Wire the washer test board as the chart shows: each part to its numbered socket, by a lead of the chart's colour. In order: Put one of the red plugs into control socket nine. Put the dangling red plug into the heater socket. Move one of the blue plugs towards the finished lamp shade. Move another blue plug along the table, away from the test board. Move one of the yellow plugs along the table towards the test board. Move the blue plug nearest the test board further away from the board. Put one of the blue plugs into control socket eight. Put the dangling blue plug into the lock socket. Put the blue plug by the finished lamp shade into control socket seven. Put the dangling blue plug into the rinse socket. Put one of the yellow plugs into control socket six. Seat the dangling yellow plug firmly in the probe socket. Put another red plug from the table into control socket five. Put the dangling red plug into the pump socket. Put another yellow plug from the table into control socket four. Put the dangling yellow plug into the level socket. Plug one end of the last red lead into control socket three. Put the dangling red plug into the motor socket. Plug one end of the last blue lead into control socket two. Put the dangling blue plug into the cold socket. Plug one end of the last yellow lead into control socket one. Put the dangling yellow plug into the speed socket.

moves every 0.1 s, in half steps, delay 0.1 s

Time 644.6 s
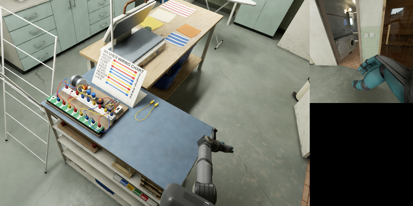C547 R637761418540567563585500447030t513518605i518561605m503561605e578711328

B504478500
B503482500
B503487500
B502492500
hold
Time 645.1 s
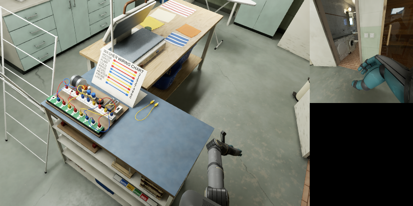C547 R648761415540567563585500447030t513518605i518561605m503561605e588711324

B502497504
B506494510
B510490517
B515485524
B520481532
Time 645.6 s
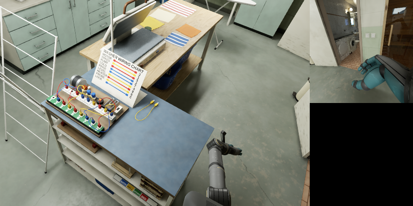C547 R647761416538567564586500449030t513518605i518561605m503561605e590711325

B525477540
B528474546
B532470552
B537467558
B541463564
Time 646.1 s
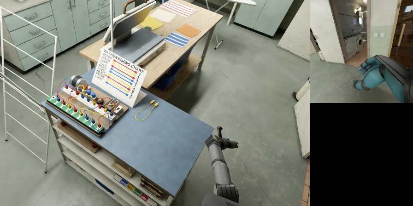C547 R643761428529567569592500462030t513518605i518561605m503561605e599711329

B544461570
B547458574
B550456578
B553454582
B555453585
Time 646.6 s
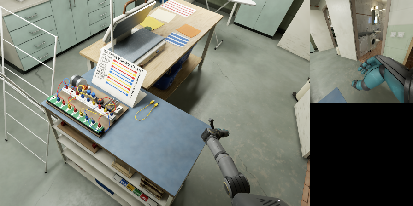C547 R631761447511567574599500485030t513518605i518561605m503561605e613711341

B556452588
B557451590
B559450591
B559449591
B559449591
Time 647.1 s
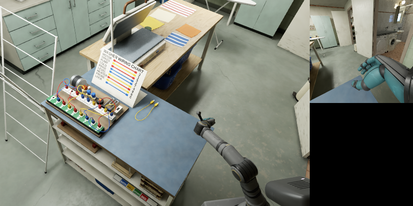C547 R610761466488567574599500516030t513518605i518561605m503561605e625711359

B558450590
B558451589
B556452588
B555453585
B552455582
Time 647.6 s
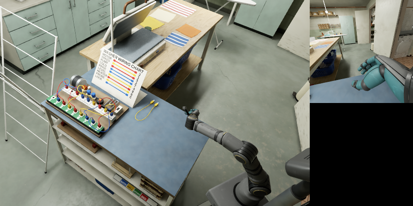C547 R584761478466567566589500546030t513518605i518561605m503561605e632711381

B550456578
B547459574
B544461569
B540464563
B536467558
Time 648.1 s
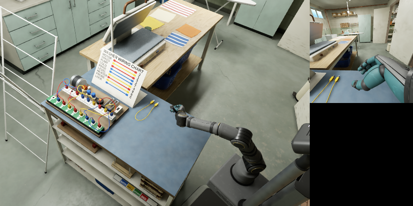C547 R560761482449567554573500568030t513518605i518561605m503561605e632711400

B532470552
B528474545
B524477538
B520482532
B515486525
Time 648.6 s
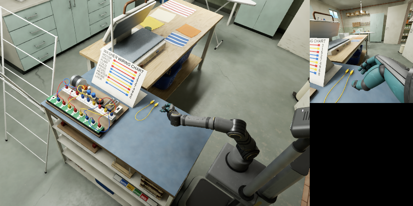C547 R544761480441567545560500580030t513518605i518561605m503561605e629711413

B510490517
B505494509
hold
hold
hold
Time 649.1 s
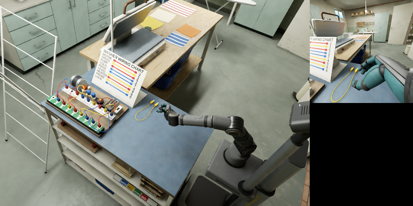C547 R539761479438567541556500583030t513518605i518561605m503561605e628711416

hold
hold
R502502509511492494500
R505506515523482488500
R506510522536472481500
R507512526543464476500
